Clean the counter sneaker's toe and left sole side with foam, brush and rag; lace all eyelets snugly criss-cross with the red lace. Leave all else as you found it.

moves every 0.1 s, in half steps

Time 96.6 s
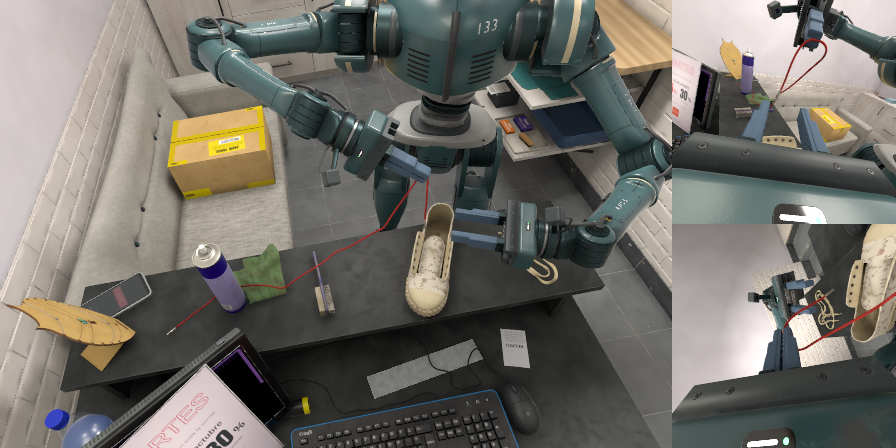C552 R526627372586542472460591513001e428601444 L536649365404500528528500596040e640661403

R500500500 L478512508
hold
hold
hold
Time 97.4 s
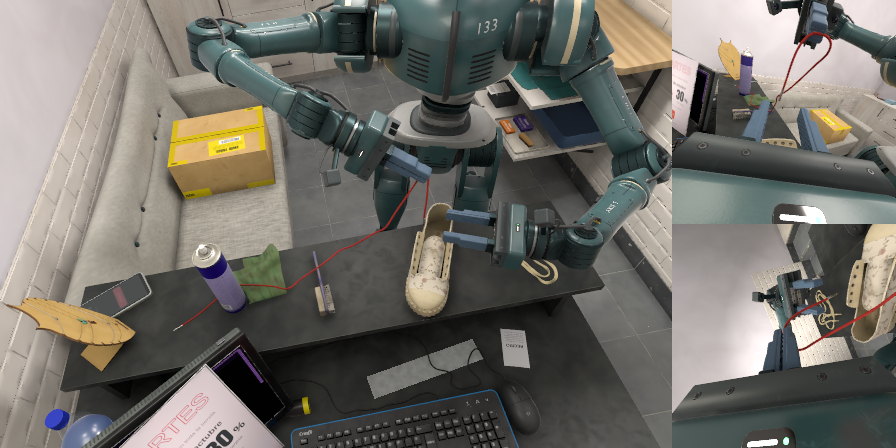C552 R526627372586542472460591513001e428601444 L533650366404500528528500596040e639662403

hold
hold
hold
hold
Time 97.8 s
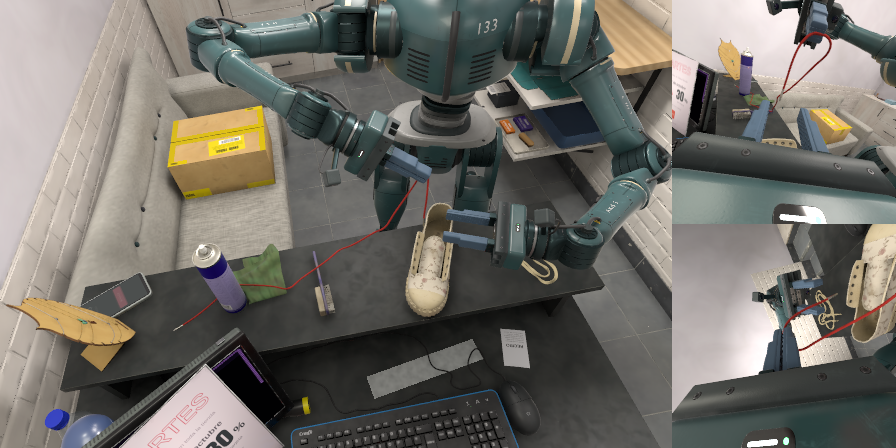C552 R526627372586542472460591513001e428601444 L533650366404500528528500596040e639662403

hold
hold
L483498500494500499480
L467496501489500498500
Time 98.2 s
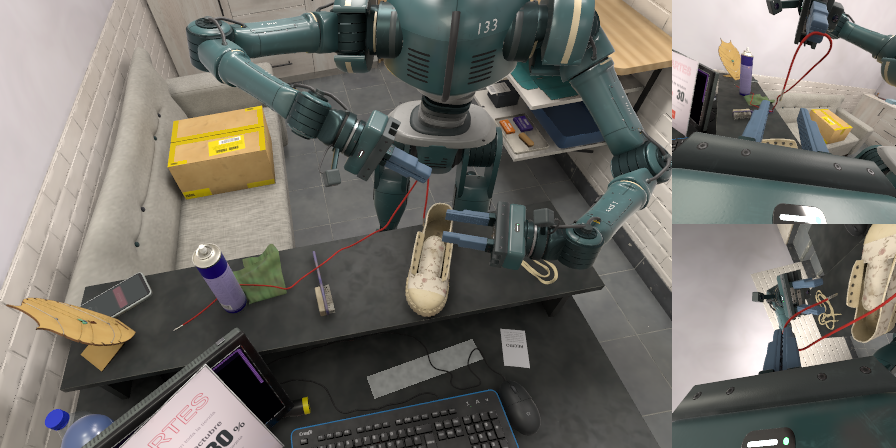C552 R526627372586542472460591513001e428601444 L532650366404500528528501596037e638662403

L461496503487500499500
L463498503490500500500
L469500504
L476500504497500499500
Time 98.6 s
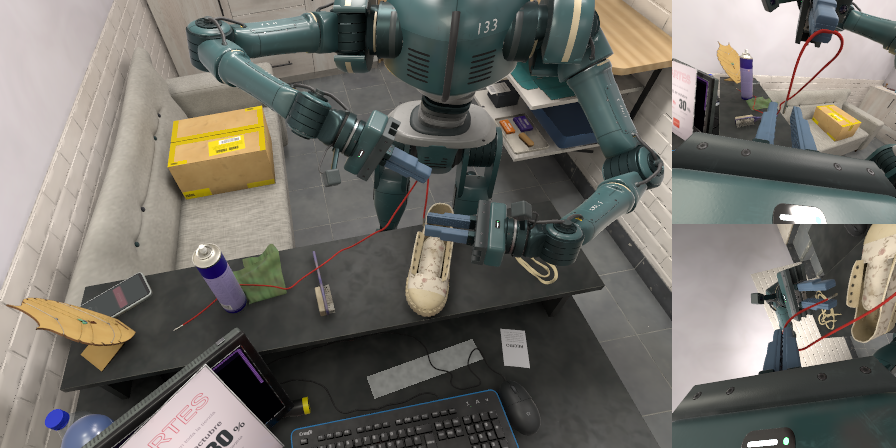C552 R526627372586542472460591513001e428601444 L525649366404503528528508596020e633662400

L488502504
hold
hold
L500500500500500500480
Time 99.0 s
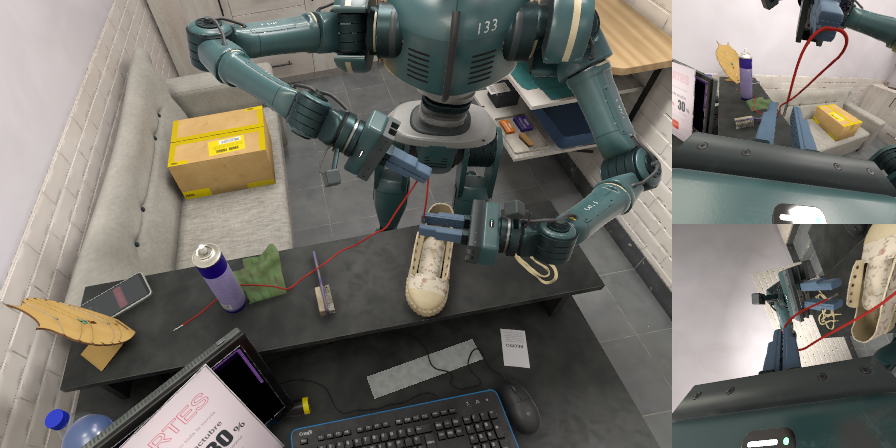C552 R526627372586542472460591513001e428601444 L522650367404503528528509596020e632662400

hold
hold
hold
hold
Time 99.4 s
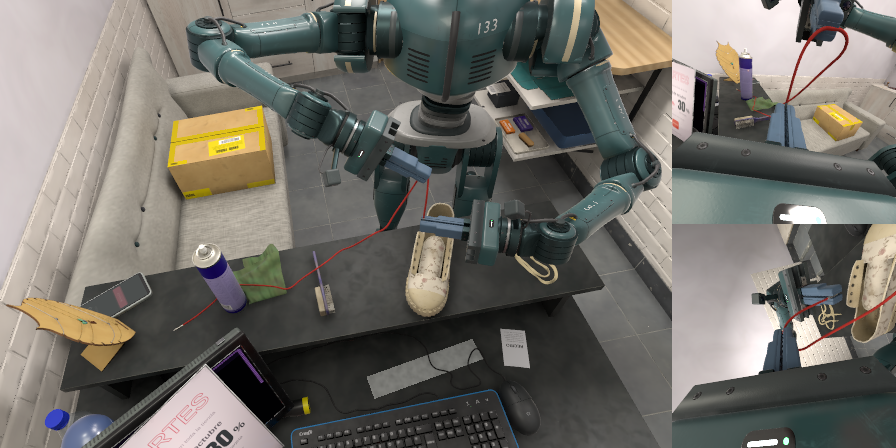C552 R526627372586542472460591513001e428601444 L522650367404503528528509596002e632662400

hold
hold
hold
hold
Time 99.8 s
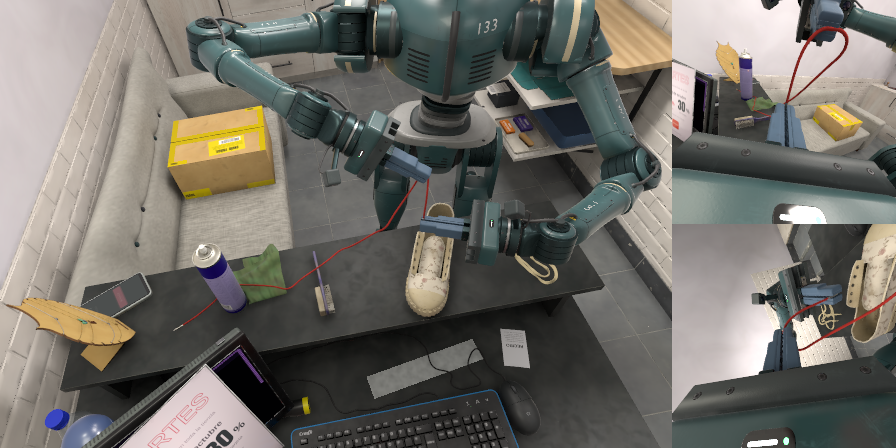C552 R526627372586542472460591513001e428601444 L522650367404503528528509596002e632662400

R500500500500500500540
R500500500500500500540
R500500500500500500538
hold
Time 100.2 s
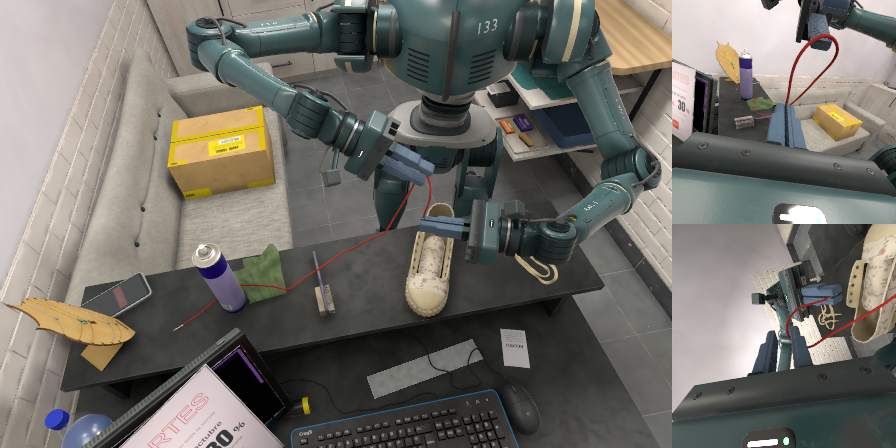C552 R526627372586542472460591513024e428601444 L522650367404503528528509596002e632662400

hold
hold
hold
hold
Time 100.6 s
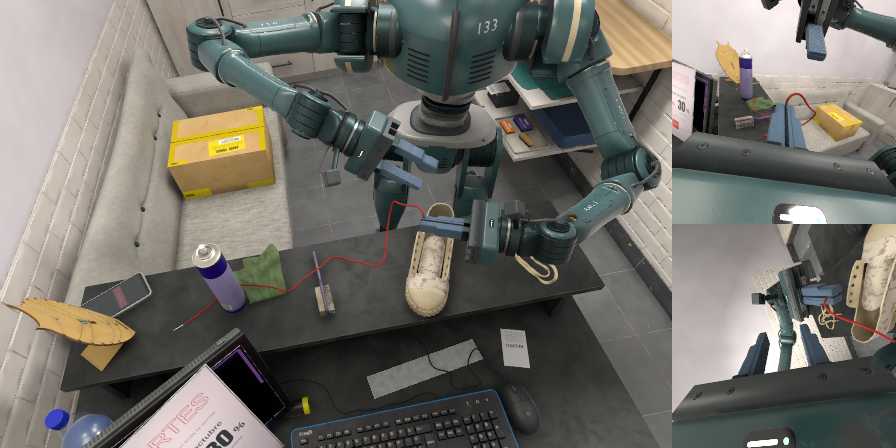C552 R526627372586542472460591513044e428601444 L522650367404503528528509596002e632662400

hold
hold
R490494502
R471486508
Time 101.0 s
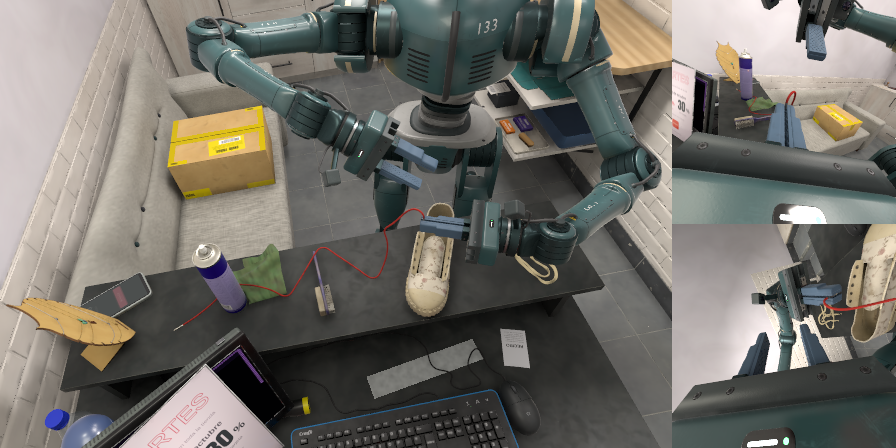C552 R525627373586542472460591513044e428601444 L522650367404503528528509596002e632662400

R461486507491498501500 L500500500495498493500
R467498498476492504500 L501504494487494477500
R481516486461486507500 L503506491479490459500
R492528474448482509500 L505508487474488448500
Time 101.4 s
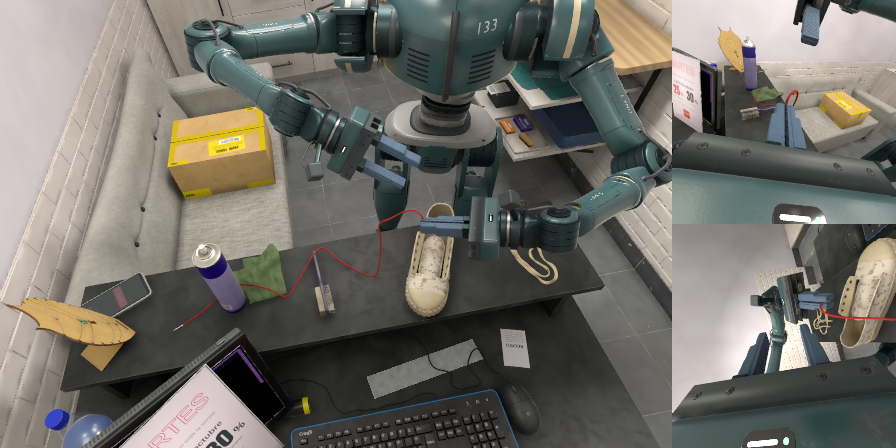C552 R518626372586540470457590496044e425605448 L522650366405521523526513596002e635655396

R496534469440482512500 L509508484470488443500
R498536470439480511500 L510508483467488442500
R500536468438480512500e504548485 L513506484467486442500
R500536468438480512500 L515506483469486441500
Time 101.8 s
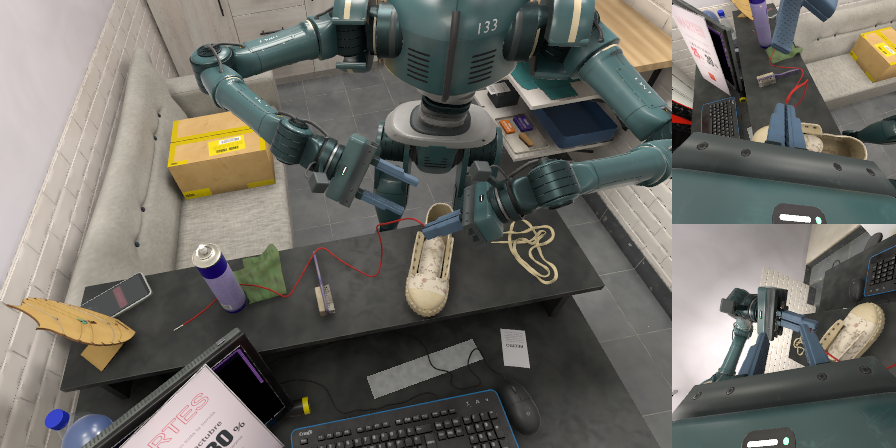C552 R518634365588533466454574451044e425616445 L525652363421562504525525594002e636635389

R501534470438480512500 L515504483466484443500
R499536471439480513500 L514504481461484447500
R501536470439480513500 L514504478454482454500
R504536471442480511500 L515504475448482463500
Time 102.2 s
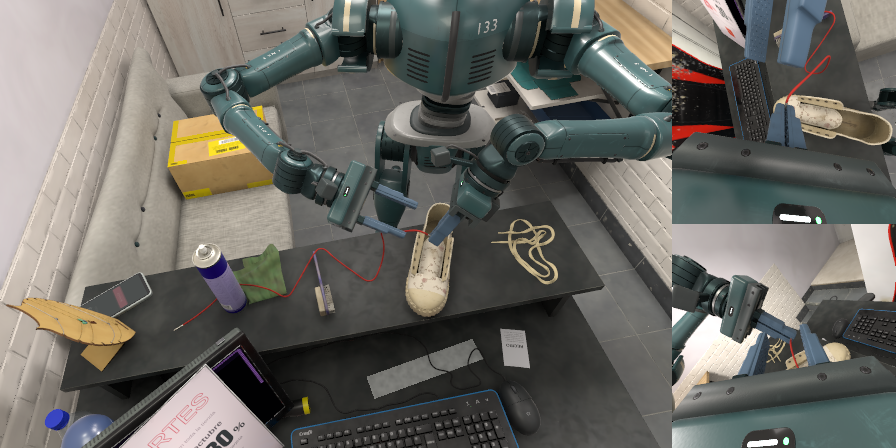C552 R518641359591525466458539418044e428628441 L528653358451583473526543587002e628620384

R513536474448482509500 L515506475440482473500
R527534479457486508500 L511506478437484483500
R533530484466490507500 L510506479436486488500e474496494
R535524488476494504500 L510502479434486490500e465502492
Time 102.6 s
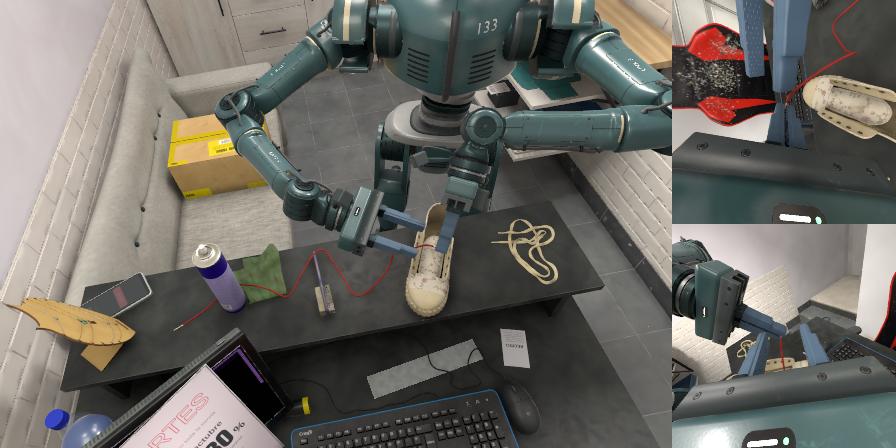C552 R523648354593520469467507406044e434638436 L530655353469567433525574563002e623616382

R526516492485496503500 L507500483441488492500e465508492
R512508496 L505500489455490495500
L503500493471494496500
R500500500
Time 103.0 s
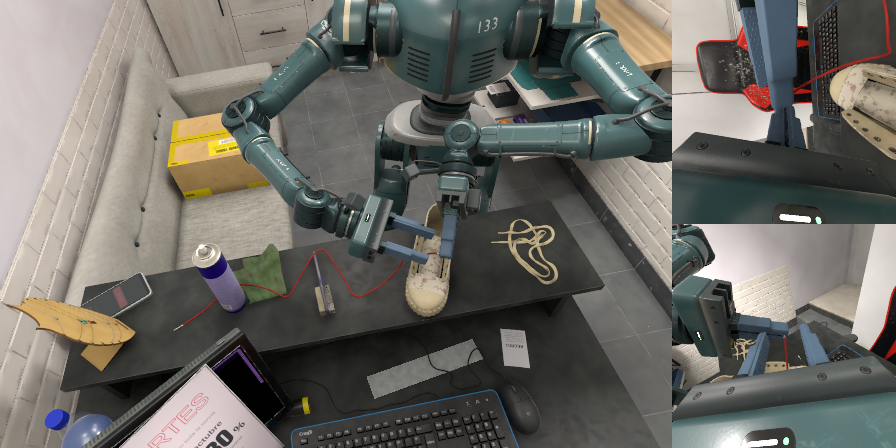C552 R526651353593520469469500405044e436640435 L531655351476541412524590536002e616618381

hold
L502500499500500500500
hold
L500500500
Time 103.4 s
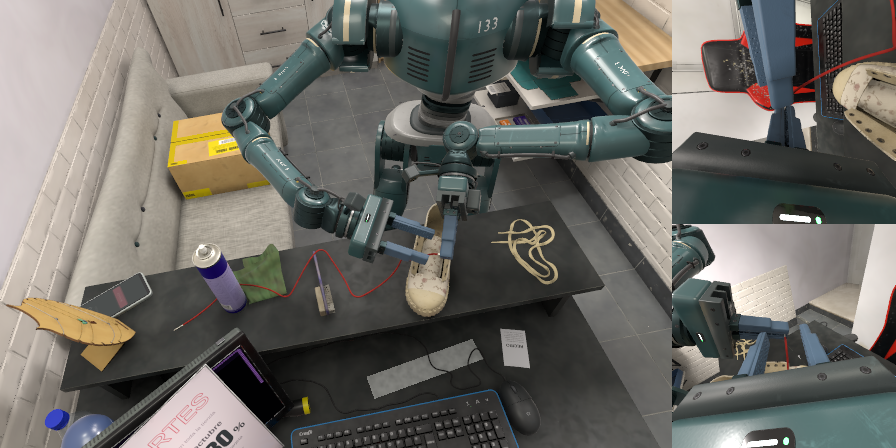C552 R526651353593520469469501405044e436640435 L532655351477540411524591535002e616618381

hold
hold
hold
hold
